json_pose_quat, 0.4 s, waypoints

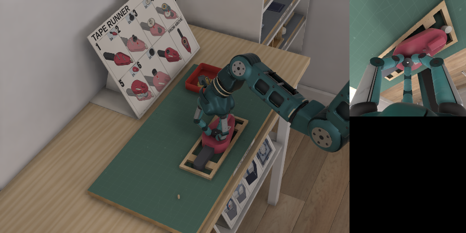R 497 30 73, -1 0 -100, -79 -61 1, 21, tips 0 -19 152, 16 9 152, -17 10 152. Camera -172 821 1098, 53 -50 -68, -71 -70 -3
{"arm": {"position": [0.497, 0.030, 0.073], "rotation": [0.002, 0.896, -0.443, -0.003], "gripper": 0.021, "thumb": [0.000, -0.019, 0.152], "index": [0.016, 0.009, 0.152], "middle": [-0.017, 0.010, 0.152]}}

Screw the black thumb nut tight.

{"arm": {"position": [0.497, 0.031, 0.072], "rotation": [0.000, 0.825, -0.565, 0.000], "gripper": 0.023, "thumb": [0.000, -0.020, 0.152], "index": [0.017, 0.009, 0.152], "middle": [-0.018, 0.010, 0.152]}}
